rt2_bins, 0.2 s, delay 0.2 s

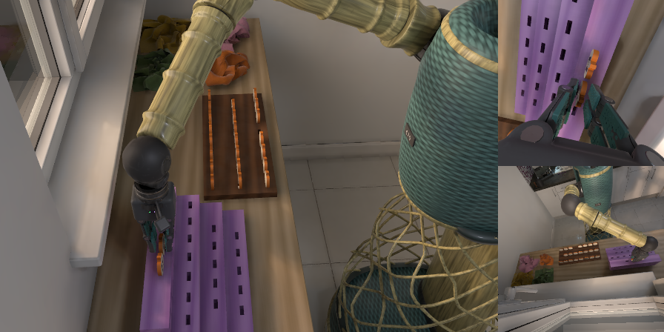R 787 180 161, 0 0 -100, 100 -3 0, 21. Camera 669 877 1026, -7 -72 -69, -100 9 1

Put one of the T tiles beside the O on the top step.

0 120 101 137 128 128 128 206
